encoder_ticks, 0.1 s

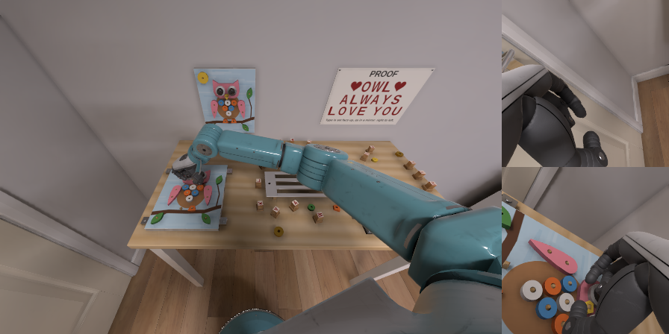R joints 75 11 -72 73 58 -58 8, 584 43 61, 1 0 -100, 64 77 0, 15, tips 17 26 106, 17 68 108, 6 44 74. L joints 90 120 -85 136 72 -52 33, 334 471 166, 0 0 -100, -98 -17 0, 12, tips 17 -28 107, 17 -66 108, 7 -44 74. Torso joints 264. Base. Head -20 46. Camera 161 -27 520, 65 -24 -72, -34 -94 0
2903,2169,1227,2881,2708,1390,2144,15,17,26,106,17,68,108,6,44,74,3076,3416,1085,3594,2870,1452,2425,12,17,-28,107,17,-66,108,7,-44,74,264,0,0,2048,1819,2570

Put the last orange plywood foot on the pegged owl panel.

2878,2304,1235,3049,2727,1371,2148,15,17,26,106,17,68,108,6,44,74,3076,3417,1085,3595,2870,1452,2425,11,17,-28,107,17,-66,108,7,-44,73,264,0,0,2048,1820,2570
